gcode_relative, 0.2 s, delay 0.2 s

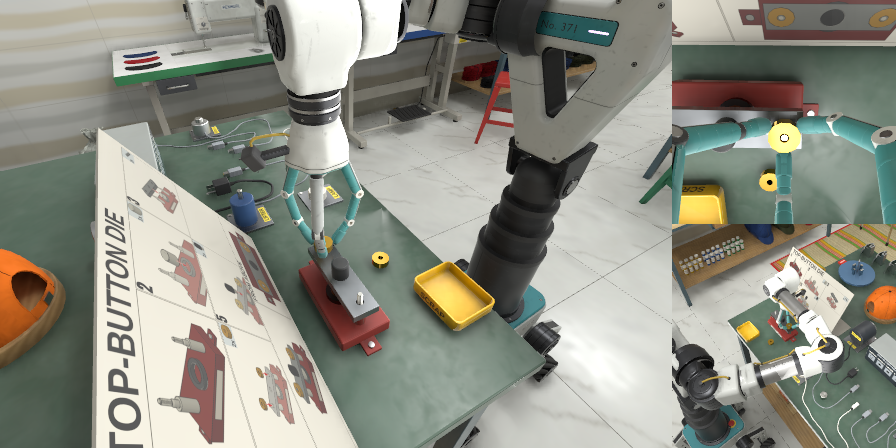R 539 -28 83, 0 0 -100, -54 -84 0, 27, tips 0 -20 199, 17 10 200, -17 10 199. Base. Camera 712 309 444, -38 -65 -65, -85 52 -2

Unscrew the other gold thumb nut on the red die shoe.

G91 G1 X0.0 Y0.0 Z0.0 A0.0 B0.0 C0.0 S32.4
M100 (thumb) 0.0 -1.3 0.0
M100 (index) 1.5 1.4 0.1
M100 (middle) -2.2 0.4 0.1
